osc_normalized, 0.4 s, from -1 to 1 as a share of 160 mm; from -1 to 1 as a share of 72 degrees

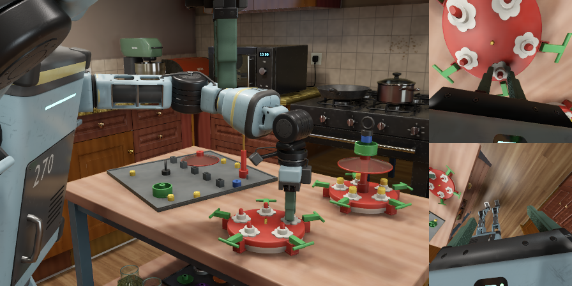R 422 -266 425, 0 0 -100, 0 -100 0, 110. L 592 135 58, 0 0 -100, 28 96 0, 31. Base. Camera 399 -795 473, 2 97 -25, 100 -2 -2

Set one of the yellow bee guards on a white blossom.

[0.000, 0.000, 0.000, 0.000, 0.000, 0.000, -1.00, -0.250, 0.253, 0.159, 0.001, -0.001, 0.060, 0.44, 0.000, 0.000, 0.000]
